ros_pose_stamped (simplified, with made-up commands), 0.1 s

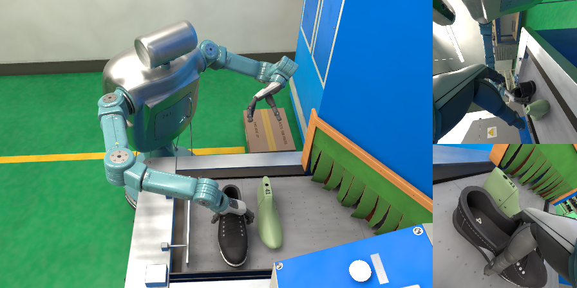R 693 -201 51, -10 -7 -99, 63 77 -12, 96, tips 15 -15 122, 21 106 124, 4 104 126. L 554 143 202, 59 -53 -61, 54 82 -19, 96, tips 15 12 123, 21 -106 124, 4 -106 125. Camera 1135 -699 1135, -49 49 -73, 73 69 -3
right_pose: {position: {x: 0.6932, y: -0.2005, z: 0.0505}, orientation: {x: -0.337, y: -0.940, z: 0.051, w: 0.034}}
right_gripper: {position: 0.0960}
right_thumb: {thumb_x: 0.0153, thumb_y: -0.0148, thumb_z: 0.1219}
right_index: {index_x: 0.0214, index_y: 0.1059, index_z: 0.1241}
right_middle: {middle_x: 0.0040, middle_y: 0.1045, middle_z: 0.1257}
left_pose: {position: {x: 0.5540, y: 0.1430, z: 0.2022}, orientation: {x: 0.220, y: 0.871, z: -0.207, w: 0.388}}
left_gripper: {position: 0.0960}
left_thumb: {thumb_x: 0.0151, thumb_y: 0.0120, thumb_z: 0.1231}
left_index: {index_x: 0.0212, index_y: -0.1056, index_z: 0.1242}
left_middle: {middle_x: 0.0041, middle_y: -0.1062, middle_z: 0.1253}

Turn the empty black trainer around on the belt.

right_pose: {position: {x: 0.6932, y: -0.2005, z: 0.0620}, orientation: {x: -0.337, y: -0.939, z: 0.051, w: 0.034}}
right_thumb: {thumb_x: 0.0157, thumb_y: -0.0116, thumb_z: 0.1221}
right_index: {index_x: 0.0212, index_y: 0.1046, index_z: 0.1250}
right_middle: {middle_x: 0.0040, middle_y: 0.1043, middle_z: 0.1258}
left_pose: {position: {x: 0.5522, y: 0.1424, z: 0.2013}, orientation: {x: 0.244, y: 0.863, z: -0.201, w: 0.395}}
